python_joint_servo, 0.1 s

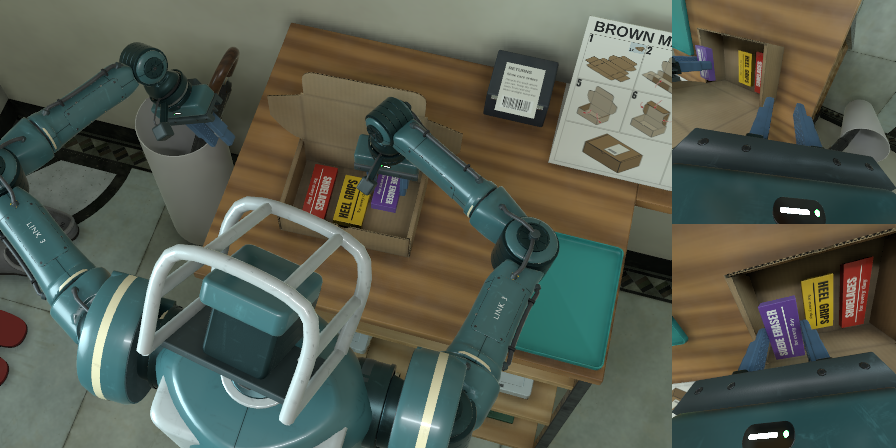R joints 79 15 -82 77 79 -93 58, 513 -41 113, 0 -1 -100, -4 100 -1, 44. L joints 97 61 -101 90 121 -72 23, 489 261 181, 0 -50 -87, 1 87 -50, 29. Torso joints 332. Base. Camera -292 -230 1613, 42 15 -89, 28 -96 -3
right.servo_j([1.386, 0.266, -1.438, 1.341, 1.377, -1.620, 1.015])
right.gripper.move(0.044)
left.servo_j([1.696, 1.060, -1.762, 1.566, 2.112, -1.263, 0.393])
left.gripper.move(0.029)
torso.move(0.332)
base.move(0.000, 0.000, 0.000)

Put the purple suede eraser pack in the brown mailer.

right.servo_j([1.340, 0.259, -1.486, 1.309, 1.348, -1.546, 1.000])
right.gripper.move(0.041)
left.servo_j([1.694, 1.060, -1.763, 1.566, 2.111, -1.260, 0.391])
torso.move(0.333)
